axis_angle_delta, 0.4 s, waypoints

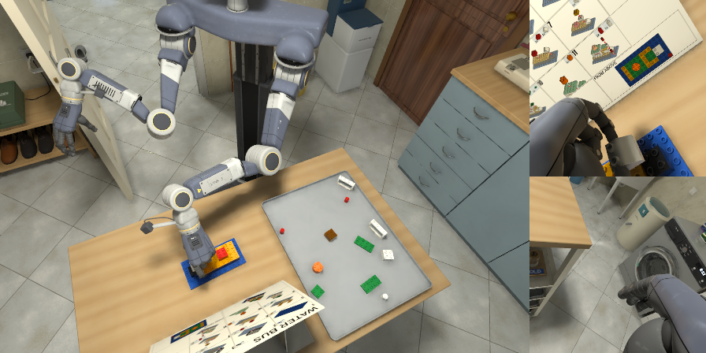R 471 -401 1041, 0 0 -100, 100 0 0, 96, tips 15 -12 123, 21 106 124, 4 106 125, -13 107 122, -28 104 102. L 678 137 933, 0 0 -100, -66 -75 0, 16, tips 18 -25 107, 19 -67 108, 6 -45 63, -10 -43 56, -22 -41 51. Base. Camera 912 404 1845, -55 -18 -82, -36 93 4

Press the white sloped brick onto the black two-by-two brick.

right position: 0.0 0.0 0.0
left position: 0.9 -1.5 -2.6; rotation: -0.14 -0.97 0.17 0.4; gripper: 0.1; thumb: 0.1 -1.8 -0.8; index: 0.2 1.9 -1.0; middle: 0.0 0.0 0.0; ring: 0.0 0.0 0.0; little: 0.1 0.1 0.1
base: 0.0 0.0 0.0
